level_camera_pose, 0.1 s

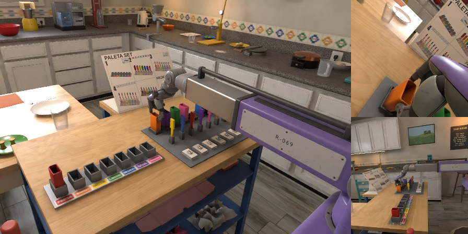R -67 503 984, 0 100 1, -65 0 76, 24, tips 15 16 122, 15 74 123, 7 35 83, -9 31 76, -17 31 67. Base. Camera 589, 2 46 89, 100 -4 0
R483626496500600501435500576024t500500500i500500500m500500500r500500500l500500500 B500500500

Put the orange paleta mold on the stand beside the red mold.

R483626496500600501435500576008t501514498i502486498m500498496r500499496l502499496
